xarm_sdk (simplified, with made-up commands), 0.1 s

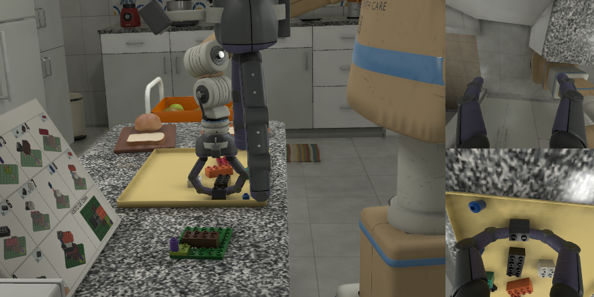R 334 -365 10, 0 0 -100, 100 -10 0, 26, tips 0 -22 129, 0 20 129. L 334 424 324, 0 0 -100, 0 -100 0, 126, tips 0 75 146, 0 -74 147. Base. Camera 383 944 473, -5 -96 -26, -100 6 -4
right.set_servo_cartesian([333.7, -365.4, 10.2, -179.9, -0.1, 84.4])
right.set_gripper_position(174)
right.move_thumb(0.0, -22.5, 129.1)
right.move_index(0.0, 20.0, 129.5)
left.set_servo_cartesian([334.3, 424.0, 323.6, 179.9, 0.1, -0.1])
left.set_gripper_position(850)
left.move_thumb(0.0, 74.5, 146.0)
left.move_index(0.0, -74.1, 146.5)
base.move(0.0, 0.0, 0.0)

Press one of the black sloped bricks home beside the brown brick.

right.set_servo_cartesian([333.8, -365.4, 10.4, -179.9, -0.1, 84.4])
right.set_gripper_position(75)
right.move_thumb(0.0, -8.9, 122.9)
right.move_index(0.0, -1.0, 118.5)
left.set_servo_cartesian([334.2, 424.0, 323.7, 179.9, 0.1, 0.0])
